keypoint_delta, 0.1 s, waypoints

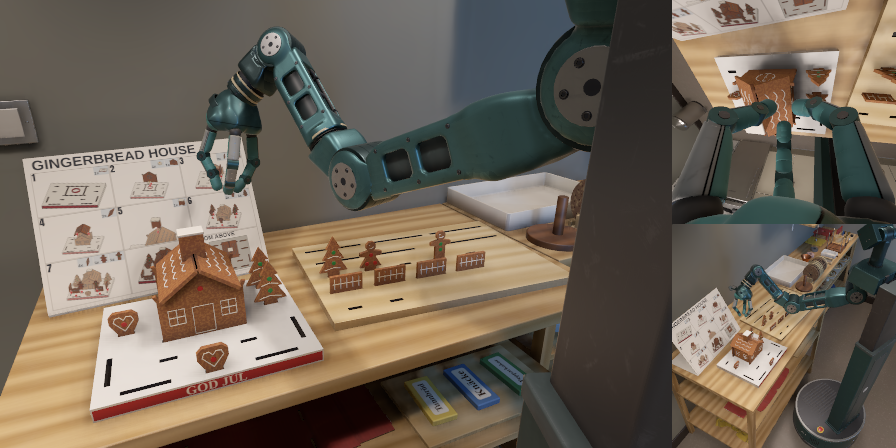R -197 221 783, -17 97 -16, 96 13 -24, 21, tips 0 -18 153, 17 10 152, -16 9 153. Base. Camera 448, -1 36 93, 100 2 0

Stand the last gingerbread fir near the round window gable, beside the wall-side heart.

R527505515514504499506499501t500500500i500500500m500500500 B501500500
